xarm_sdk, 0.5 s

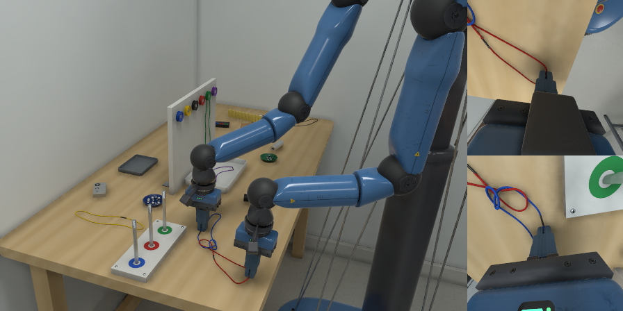R 516 -48 12, 0 0 -100, 88 -48 0, 2. L 422 186 27, 7 0 -100, -85 53 -6, 2. Base. Camera 653 1034 756, -18 -89 -42, -98 18 4
right.set_servo_cartesian([515.8, -47.8, 12.0, 179.9, 0.1, 61.4])
right.set_gripper_position(17)
left.set_servo_cartesian([422.2, 186.1, 26.5, -176.4, 2.1, -121.7])
left.set_gripper_position(18)
base.move(0.0, 0.0, 0.0)

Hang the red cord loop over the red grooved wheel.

right.set_servo_cartesian([516.0, -47.7, 11.8, 179.9, 0.1, 61.4])
right.set_gripper_position(1)
left.set_servo_cartesian([388.0, 225.7, 31.6, -173.6, 4.3, -121.6])
left.set_gripper_position(0)
base.move(0.0, -0.1, 0.0)
